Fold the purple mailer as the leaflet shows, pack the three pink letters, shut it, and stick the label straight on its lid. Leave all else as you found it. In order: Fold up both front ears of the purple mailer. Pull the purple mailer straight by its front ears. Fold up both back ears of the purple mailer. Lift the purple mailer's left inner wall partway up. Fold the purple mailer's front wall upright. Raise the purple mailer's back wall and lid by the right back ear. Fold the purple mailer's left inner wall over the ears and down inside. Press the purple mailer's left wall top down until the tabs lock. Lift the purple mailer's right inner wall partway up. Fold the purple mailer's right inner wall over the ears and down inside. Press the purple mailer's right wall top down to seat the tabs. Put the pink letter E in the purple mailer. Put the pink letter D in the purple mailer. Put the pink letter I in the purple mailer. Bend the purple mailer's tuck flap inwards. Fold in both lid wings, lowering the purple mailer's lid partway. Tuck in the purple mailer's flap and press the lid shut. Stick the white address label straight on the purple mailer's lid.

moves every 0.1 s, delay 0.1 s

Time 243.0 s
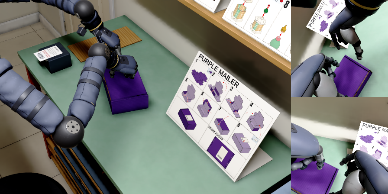C542 R477740557488592536595500531051t515502625i515592626m507544574r490541566l479539559e441714454 L462736573488599502402488516069t515505625i520400626m504442611r490459566l478461559e388694635

Lt500507498m502457514
Lt500503499
Li501497499m500489499
Lm500493500
hold
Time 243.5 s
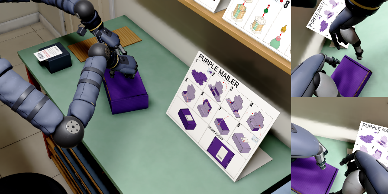C542 R477740557488592536595500531051t515502625i515592626m507544574r490541566l479539559e441714454 L461736573488599502402488516096t515512623i524395625m506395625r490459566l478461559e388694635

hold
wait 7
L484506508501495495500t500492502i500504501m500503500
L468511516502491490500t500483502i500512501m500512500
L460513519503490489500t500485501i500511500
L460513519503490489500t500490500i500507499m500511500
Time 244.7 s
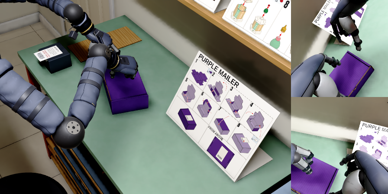C542 R477740557488592536595500531051t515502625i515592626m507544574r490541566l479539559e441714454 L451740579499600504400499505077t515498625i523407626m506404626r490459566l478461559e378699643

L462514518502490489500t500491499i500508499m500511499
L464514517502489489500t500488500i500511500m500512500
L464514517503489489500t500488500i500512500m500512500
L463514517503490489500t500489500i500512500m500512500e462511510
L462513518503490489500t500491500i500512500m500512500
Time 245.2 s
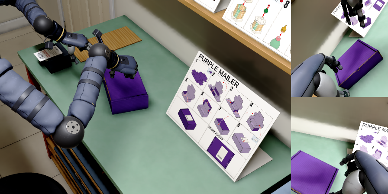C542 R477740557488592536595500531051t515502625i515592626m507544574r490541566l479539559e441714454 L433747588518598510403519488049t515484625i523420625m506420625r490459566l478461559e360706649

L462512518503490490500t500491500i500512500m500512500
L463512517503491491500t500497499i500503499m500502499
L464511518502492491500t501482495i499509498m500509497r500500498l500500499
L463511518502492491500t500499500i500501500m500501500r500501500l500500501e460498505
L461510518502492492500t501487497i499508499m500508499r500500499l501500499e462495504
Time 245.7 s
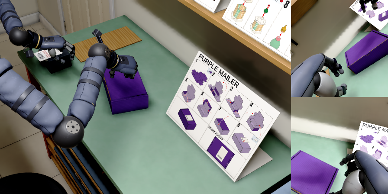C542 R477740557488592536595500531051t515502625i515592626m507544574r490541566l479539559e441714454 L413753598534592518411538473018t516467622i523435624m506434624r490460565l478461559e337710653

L461509519502493493500t499506502i501498501m500499502r500500501l501500501e462491504
L461508520502494493500t500493498i500504499m500504499r500500499l500500499e463487504
L461508520502494493500t499508502i501496501m500497501r500500501l500500501e466484504
L461507520502494494500
L461507520502495495500
